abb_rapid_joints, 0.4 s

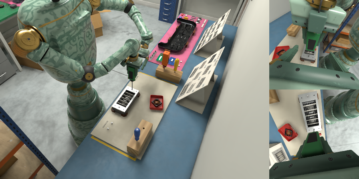R joints 46 -18 -53 73 148 146 91, 390 113 215, -1 -1 -100, -100 -4 1, 42. L joints 42 64 -66 105 142 -55 -70, 376 172 228, 1 -87 -50, -100 0 -1, 104. Torso joints 460. Base. Camera 803 -659 1057, -30 59 -75, 89 46 1
T_ROB_R: MoveAbsJ [46.1,-18.1,-53.1,72.7,148.3,145.8,90.6], vmax, fine, tool0;
T_ROB_R: g_MoveTo 41.9;
T_ROB_L: MoveAbsJ [42.5,63.6,-66.5,104.6,142.2,-55.0,-70.0], vmax, fine, tool0;
T_ROB_L: g_MoveTo 104.1;
Set_torso [459.7];
Set_base [0.0,0.0,0.0];

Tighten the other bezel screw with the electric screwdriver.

T_ROB_R: MoveAbsJ [46.4,-17.5,-53.6,73.9,148.3,147.1,90.4], vmax, fine, tool0;
T_ROB_R: g_MoveTo 31.5;
T_ROB_L: MoveAbsJ [42.5,63.6,-66.5,104.8,142.1,-54.9,-69.9], vmax, fine, tool0;
Set_base [0.1,-0.1,0.0];
